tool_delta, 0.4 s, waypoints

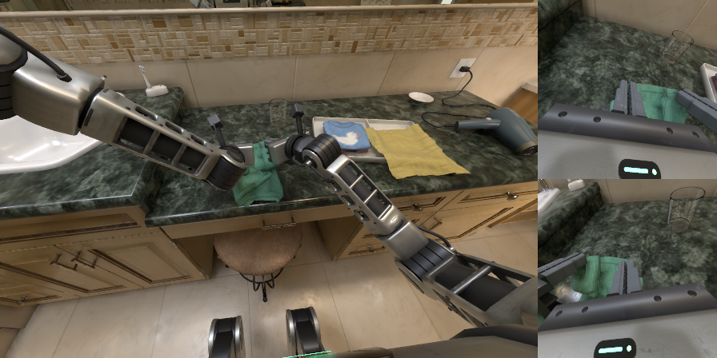R 2 337 450, -50 44 75, 83 -1 56, 3. L -102 338 431, -10 43 90, 99 0 11, 4. Base. Head -6 48. Camera 433, 0 74 67, 100 0 0

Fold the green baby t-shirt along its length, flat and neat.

R475485471506508497497 L474504468500509500501 B500500500
